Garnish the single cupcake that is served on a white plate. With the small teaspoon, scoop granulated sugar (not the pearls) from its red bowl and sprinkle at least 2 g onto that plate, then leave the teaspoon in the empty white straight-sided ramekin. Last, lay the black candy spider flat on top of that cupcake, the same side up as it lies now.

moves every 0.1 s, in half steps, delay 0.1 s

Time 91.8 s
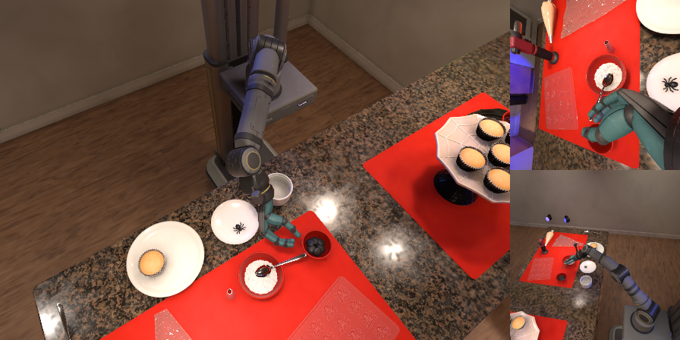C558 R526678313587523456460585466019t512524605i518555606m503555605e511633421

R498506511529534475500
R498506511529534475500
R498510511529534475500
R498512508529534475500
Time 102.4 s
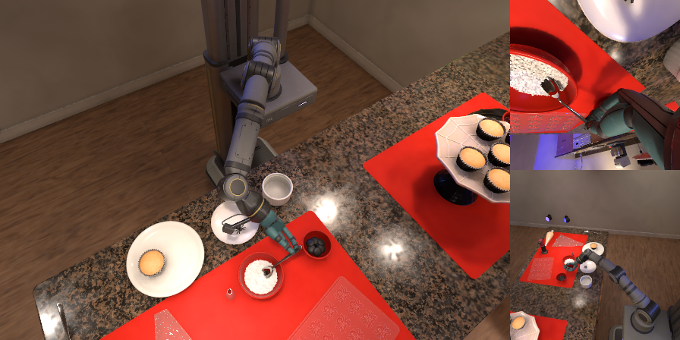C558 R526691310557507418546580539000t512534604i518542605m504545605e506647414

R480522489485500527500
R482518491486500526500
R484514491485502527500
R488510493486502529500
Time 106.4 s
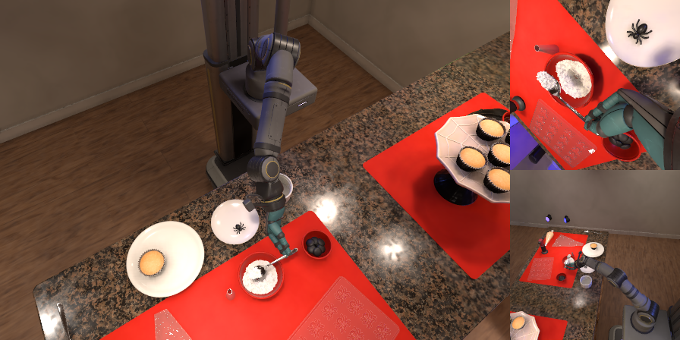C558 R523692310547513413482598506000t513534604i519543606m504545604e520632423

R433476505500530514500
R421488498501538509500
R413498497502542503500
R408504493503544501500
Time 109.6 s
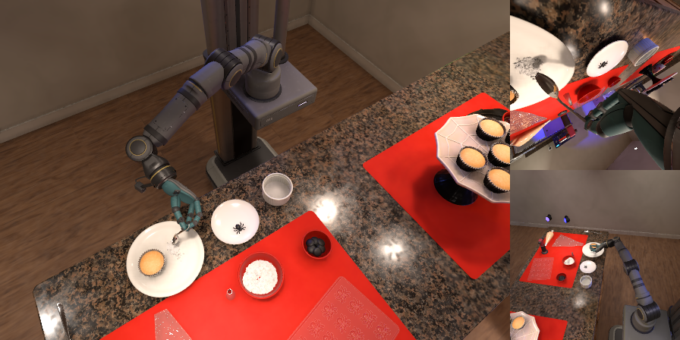C558 R462677321514508401589543517000t513534604i519543606m504545604e482646423

hold
R509490499498500501500
R521476498498500504500
R543452495496500508500
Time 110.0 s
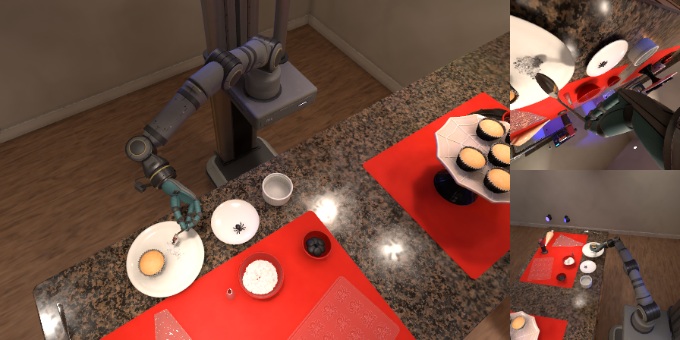C558 R462677321514508401589543516000t513534604i519543606m504545604e482646423

R563432493495500511500t503519492i497485493e553438510
R591428488493496512500
R614438485493488515500
R631458483495480513500
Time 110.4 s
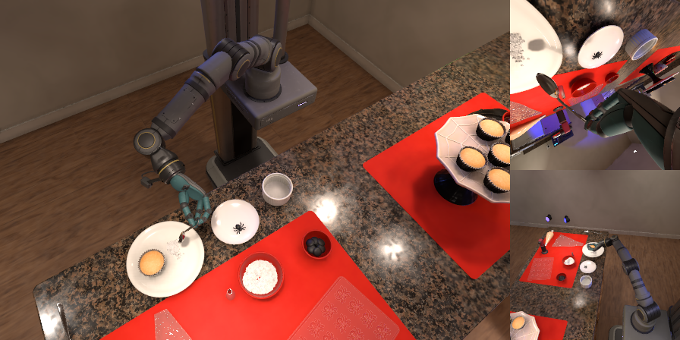C558 R469670320514506401587547515000t513534604i518543606m504545604e488638424

R640478482496472512500
R645492481499466513500
R645500481499464513500
R645502481499464513500
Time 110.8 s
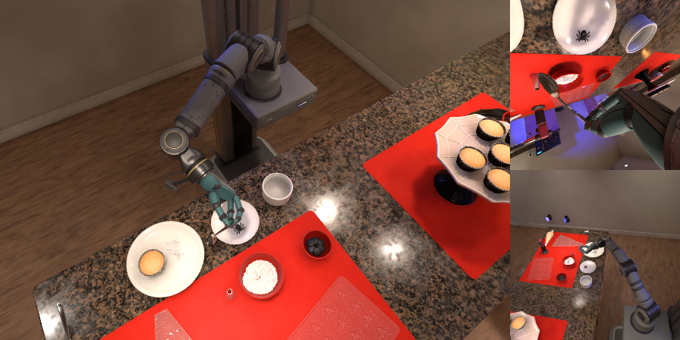C558 R492664317527505404581554525000t513534604i517543606m504545604e497633424

R640506482498466511500
R630520484498468511500
R614538485498472508500
R585558490499478506500
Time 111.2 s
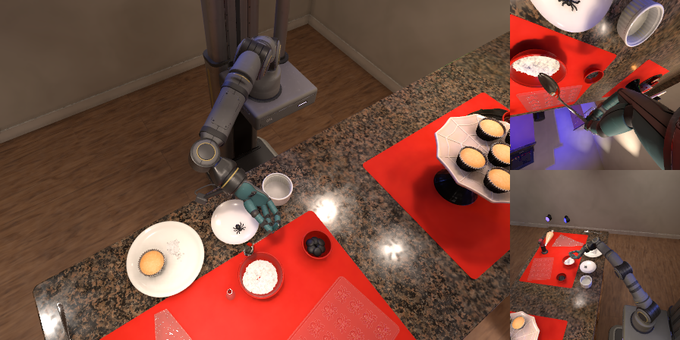C558 R514665314544506410571559539000t513534604i517543606m504545604e502637420

R559570491499484503500
R535568495
R522556497
R512534499500498500500
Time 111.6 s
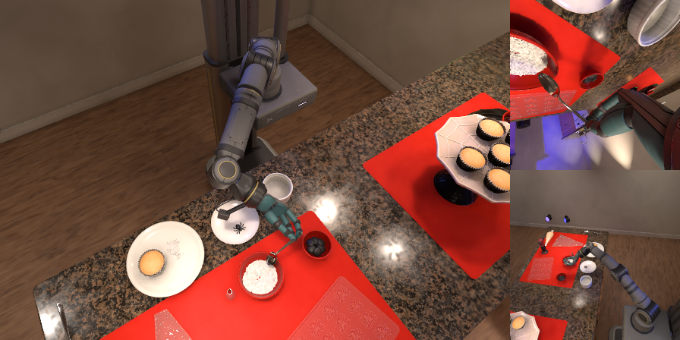C558 R526674313553507415565561545000t513534604i517543606m504545604e505643416

R504518499
hold
hold
hold
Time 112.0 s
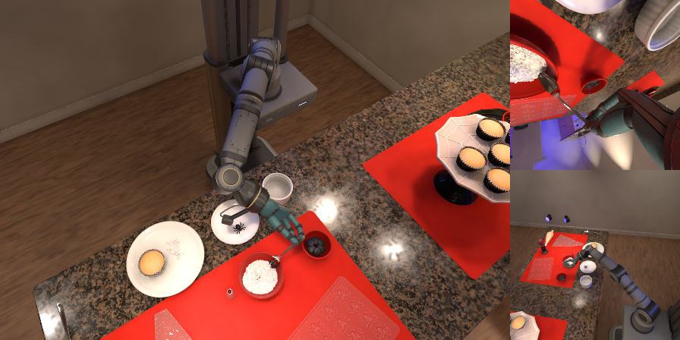C558 R527679313553507416565561546000t513534604i517543606m504545604e505644416

R500510500501498504500
R500522500501496509500t502519492i499484492m500495498
R499534498499496516500
R499540498495496518500
R496540498491498523500
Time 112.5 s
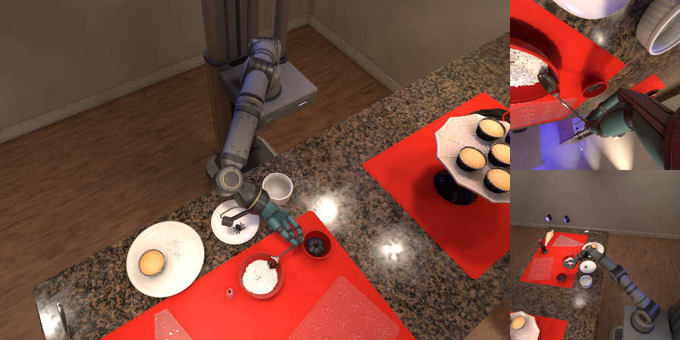C558 R527682313554509417562563547000t513534604i517543606m504545605e505645415

R493538497488500525500
R489536495486500529500
R488534493484500533500
R487536495482500537500
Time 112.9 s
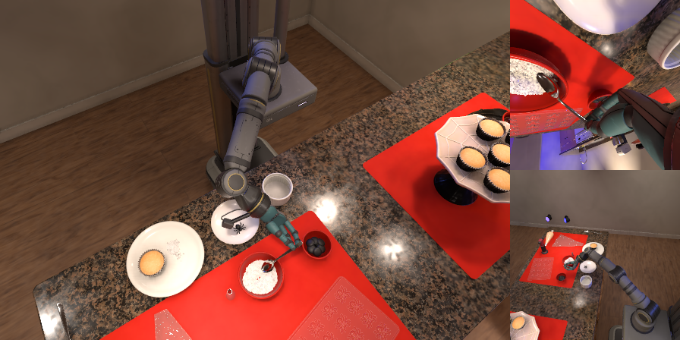C558 R526688312554512416552573544000t512534604i517543605m504545605e507645415

R488536493479500541500
R485532493481500540500e531486506
R484526491483502536500
R483522492484502533500
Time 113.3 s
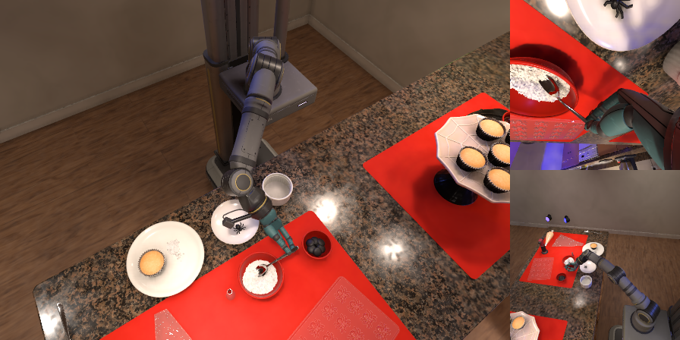C558 R524693311551513415538585537000t512534604i517543605m504545605e511643416

R485516493484500530500
R489510495484500533500
R496508498483500536500
R504506502479500541500
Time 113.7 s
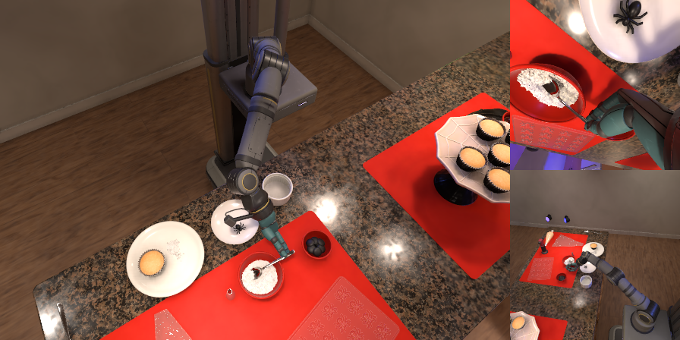C558 R522697310549515414522593529000t512534604i517543605m504545605e514641417

R509508506479500544500
R512506507479500544500
R512504507479502541500
R512492507482502534500
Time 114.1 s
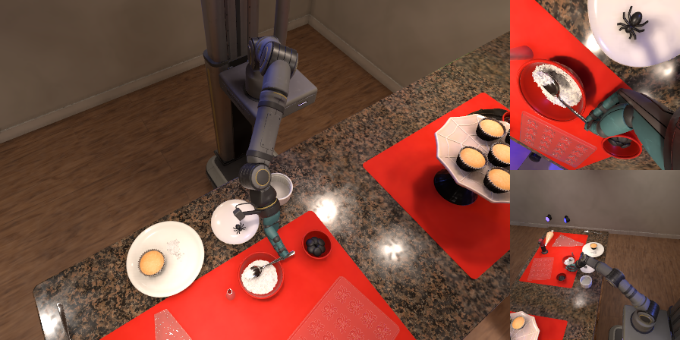C558 R522698310545516412499599517000t512534604i517543605m504545605e520637420

R515480507486500526500
R512474507490500521500
R511474505492500517500
R508484504
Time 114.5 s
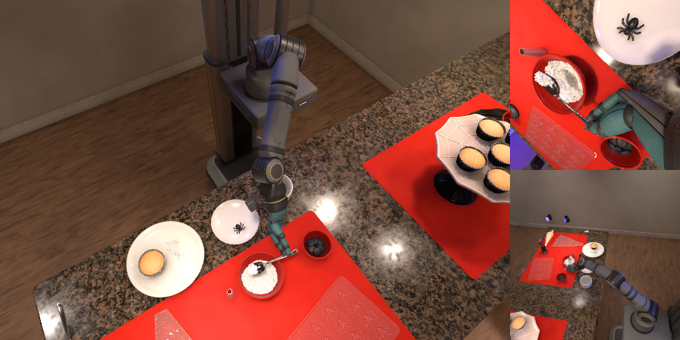C558 R524696311542515411483598508000t512534604i517543605m504545605e524633423

hold
hold
hold
hold
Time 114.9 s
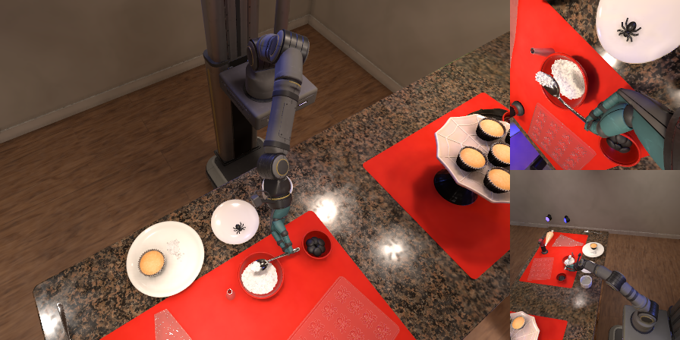C558 R525694311542515410478597506000t512534604i517543605m504545605e525632424

hold
hold
hold
R496494501499502498500
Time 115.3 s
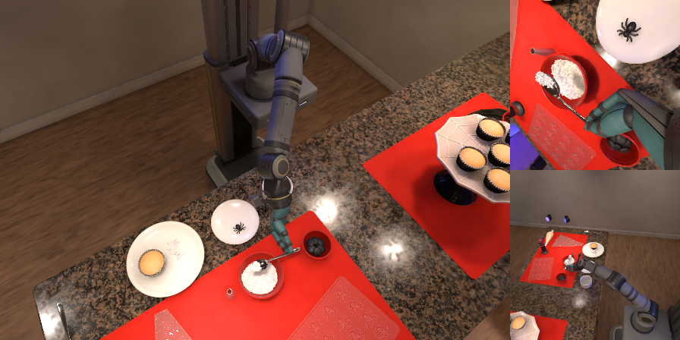C558 R525694311542515410478597506000t512534604i517543605m504545605e526632425

R487486502499504498500
R475472505499508498500
R460464505498512497500
R445464504498518497500
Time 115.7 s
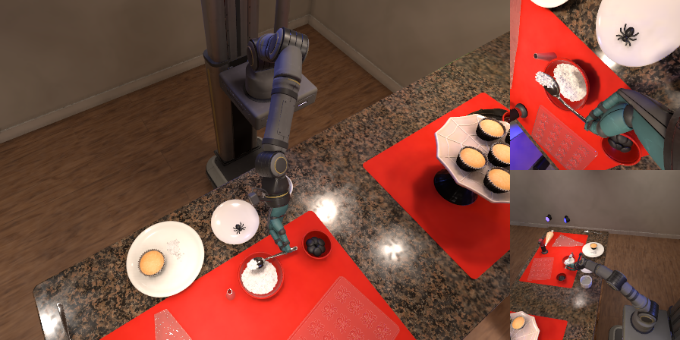C558 R523692312539515409479597507000t512534604i517543605m504545605e525631425

R428474501499526496500
R416486497501532497500
R408498493502536499500
R403504489502538499500
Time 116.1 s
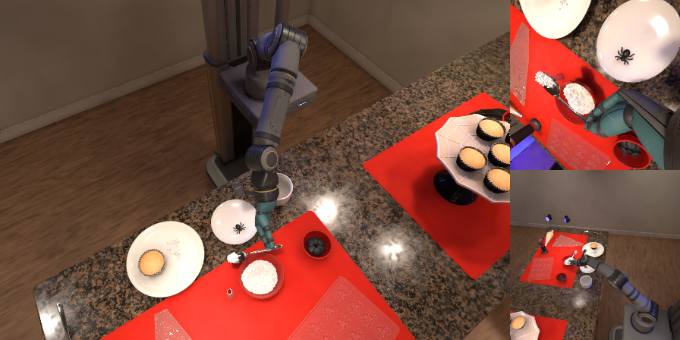C558 R511688312527514405482598509000t512534604i517543605m504545605e524629426

R402508487501538497500
R407510491502536492500
R415512495503532483500
R433512502504524471500
